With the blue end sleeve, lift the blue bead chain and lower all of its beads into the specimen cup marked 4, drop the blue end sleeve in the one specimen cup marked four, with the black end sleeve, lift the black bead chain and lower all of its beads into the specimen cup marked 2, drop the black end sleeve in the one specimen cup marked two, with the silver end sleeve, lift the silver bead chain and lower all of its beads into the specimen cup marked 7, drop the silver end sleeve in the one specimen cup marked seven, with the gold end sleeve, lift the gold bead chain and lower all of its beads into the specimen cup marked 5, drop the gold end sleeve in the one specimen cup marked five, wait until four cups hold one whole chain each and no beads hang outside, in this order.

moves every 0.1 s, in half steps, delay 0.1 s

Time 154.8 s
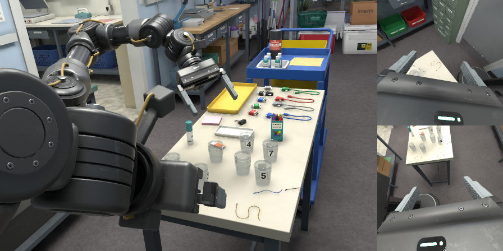C524 R490571350523567571596497472110e442550255 L508589472541561432410517460110e415550530

hold
R500496500 L500494500
R500484500e500484500 L500482500e500484500
R500466500e500466500 L500466500e500466500
R498448499e500450500 L500450500e500452500
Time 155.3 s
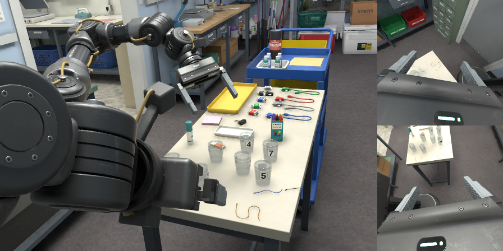C524 R490570350522567571596497472110e442549255 L508587472541561432410517460110e415549530

R498442499e499444502 L498442499e500448500
R498446499e500448500 L498444499e500450500
R500448500e500448500 L498446499e500450500
R500448500e500450500 L500448500e500450500
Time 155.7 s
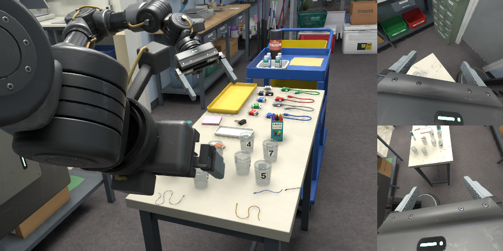C524 R490559350522567571596497472110e442539255 L508577472541561432410517460110e414540530

R500450500e500450500 L500452500e500450500
R500454500e500454500 L500454500e500450500
R500460500e501458498 L500460500e500454500
R500474500e501470498 L500474500e500464500
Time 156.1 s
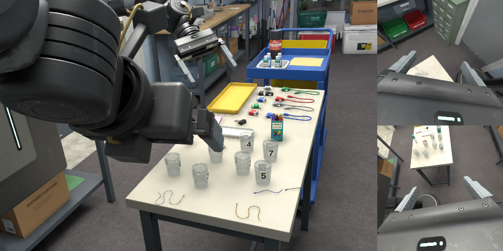C524 R490550350522567571596497472110e442530255 L508568472541561432410517460110e414531530

hold
hold
hold
hold
